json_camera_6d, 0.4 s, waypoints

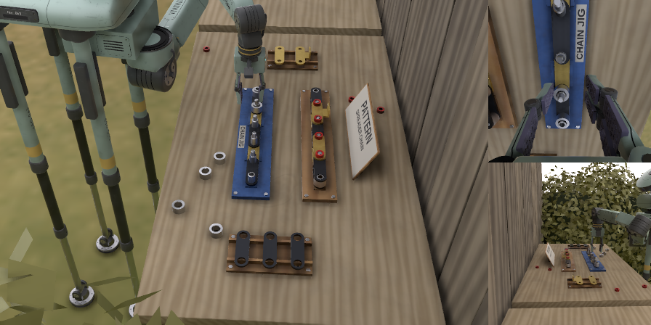R 18 -195 1706, 1 73 68, -100 -3 5, 47. Base. Camera 1125, -1 -73 -68
{"arm": {"position": [0.018, -0.195, 1.706], "rotation": [-0.059, 0.681, -0.730, -0.998, -0.031, 0.052], "gripper": 0.047}, "base": [0.000, 0.000, 0.000]}

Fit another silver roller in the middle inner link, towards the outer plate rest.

{"arm": {"position": [-0.050, -0.110, 1.614], "rotation": [-0.059, 0.679, -0.732, -0.998, -0.037, 0.047], "gripper": 0.047}, "base": [0.000, 0.000, 0.000]}
